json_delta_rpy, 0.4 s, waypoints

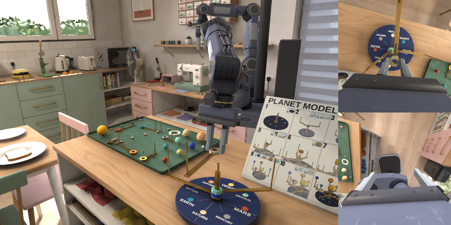R 353 -130 1248, 0 0 -100, 0 -100 0, 110. L -27 785 1011, 3 18 -98, 99 -17 0, 29. Base. Camera -215 1416 1317, 45 -85 -29, -89 -46 -3

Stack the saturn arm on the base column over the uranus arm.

{"right": {"position": {"x": 0.7, "y": -1.1, "z": -0.3}}, "left": {"position": {"x": -14.0, "y": 17.7, "z": 2.9}, "rotation": {"roll": 0.9, "pitch": -0.1, "yaw": -2.5}, "grip": 0.00}, "base": {"forward": -0.1, "left": -0.1, "turn_left": 0.0}}
